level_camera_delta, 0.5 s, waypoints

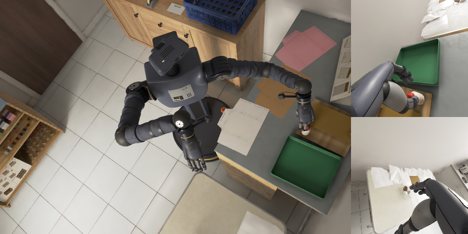R -204 1209 301, 0 100 0, 20 0 -98, 96, tips 15 -12 123, 21 106 124, 4 106 125, -13 107 122, -28 104 102. L 270 1502 513, -1 100 -3, -9 3 100, 37, tips 16 -22 124, 24 -73 125, 6 -75 125, -10 -40 65, -22 -39 59. Base. Camera 2454, -23 90 37, 97 25 0

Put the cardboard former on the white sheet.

R500500500 L614504488499458498508t500505500i500497500m500499500r500500501l500500501 B500500500
